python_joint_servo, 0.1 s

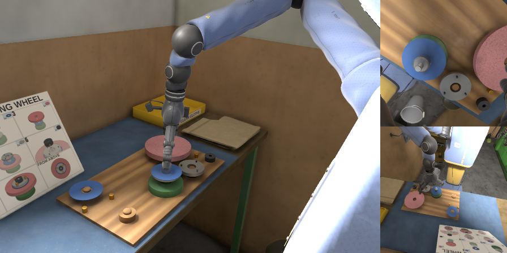R joints 126 35 -123 122 -63 15 -137, 660 -154 133, 6 4 -100, 65 -76 1, 152, tips 0 -110 163, 15 108 166, -15 109 165. Torso joints 640. Base. Camera 55 511 632, 56 -71 -42, -76 -64 7
arm.servo_j([2.193, 0.613, -2.154, 2.136, -1.097, 0.258, -2.395])
arm.gripper.move(0.152)
arm.move_thumb(0.000, -0.110, 0.163)
arm.move_index(0.015, 0.108, 0.166)
arm.move_middle(-0.015, 0.109, 0.165)
torso.move(0.640)
base.move(0.000, 0.000, 0.000)

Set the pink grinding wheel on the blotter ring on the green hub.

arm.servo_j([2.204, 0.682, -2.183, 2.101, -1.088, 0.205, -2.285])
arm.move_thumb(0.000, -0.096, 0.171)
arm.move_index(0.015, 0.097, 0.171)
arm.move_middle(-0.015, 0.097, 0.171)
